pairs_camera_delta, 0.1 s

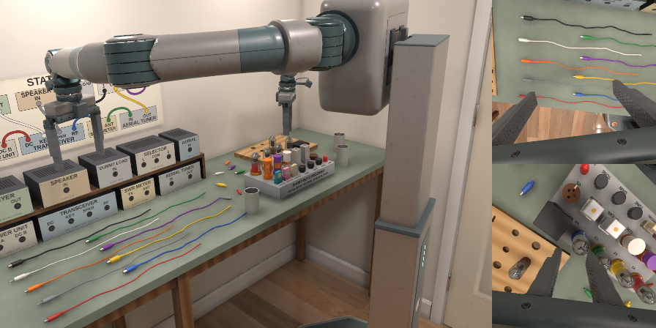R 171 -139 1877, 3 93 38, -28 37 -89, 41. L -451 -15 1240, 3 93 37, 51 -34 79, 128. Base. Camera 1577, -3 -93 -37

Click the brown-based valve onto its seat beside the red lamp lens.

R: position x=-14 y=-20 z=+32 rotation rx=+1.0 ry=+26.4 rz=+10.6 | L: position x=+0 y=+0 z=+0 rotation rx=+0.0 ry=+0.0 rz=-0.1 | base forward=+0 left=+0 turn_left=+0.0
